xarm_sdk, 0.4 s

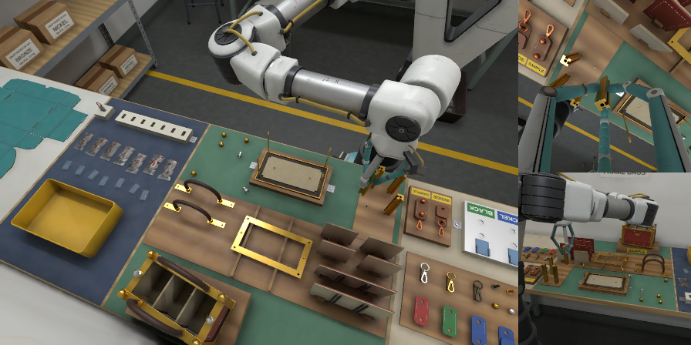R 358 -29 136, 0 0 -100, 21 -98 0, 13, tips 0 -14 199, 9 6 199, -12 7 199. Base. Camera 773 -84 740, -44 -28 -86, -49 87 -4
arm.set_servo_cartesian([357.8, -29.4, 135.6, -179.7, -0.1, 12.0])
arm.set_gripper_position(64)
arm.move_thumb(0.0, -14.3, 199.0)
arm.move_index(9.0, 5.8, 198.5)
arm.move_middle(-12.3, 6.8, 199.2)
base.move(0.0, 0.0, 0.0)

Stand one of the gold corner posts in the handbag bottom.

arm.set_servo_cartesian([371.3, -91.6, 204.9, -180.1, 0.0, -34.4])
arm.set_gripper_position(0)
arm.move_thumb(0.0, -7.3, 197.0)
arm.move_index(3.2, 2.8, 196.6)
arm.move_middle(-3.3, -1.1, 195.5)
base.move(0.0, 0.1, 0.0)
